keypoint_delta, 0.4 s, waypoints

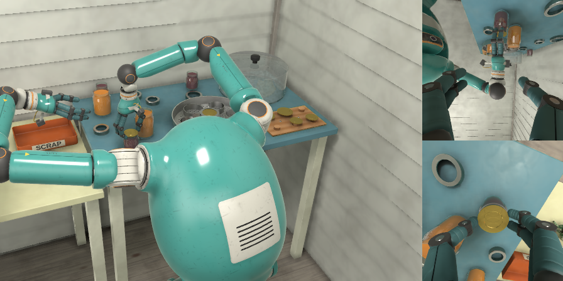R -252 972 1510, 0 100 1, -69 0 -72, 50, tips 0 -34 146, 12 33 147, -12 33 147. L -399 810 1397, 82 34 45, -49 1 87, 91, tips 0 55 145, 12 -54 146, -12 -54 146. Base. Camera 1058, 3 55 83, 100 -5 0

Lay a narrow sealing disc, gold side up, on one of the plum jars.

R502485500507500510491500492t500493500i500507500m500507500 L500500500498500504502500496t500500500i500500500m500500500 B500500500
